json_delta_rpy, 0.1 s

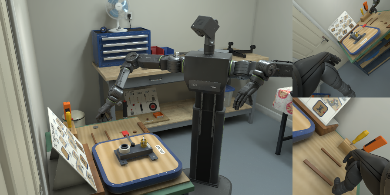R 382 -575 108, -1 1 -100, 73 -68 -1, 30, tips 13 10 91, 13 69 92, 5 37 62, -8 34 55, -18 33 50. L 430 250 369, 0 0 -100, -71 70 0, 81, tips 13 10 103, 18 -89 104, 3 -90 105, -11 -90 102, -24 -88 86. Base. Camera 1728 308 890, -85 -37 -36, -39 92 -1

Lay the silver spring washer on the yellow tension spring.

{"right": {"position": {"x": -10.1, "y": -19.5, "z": -7.3}, "rotation": {"roll": -0.1, "pitch": 0.0, "yaw": -2.1}}}
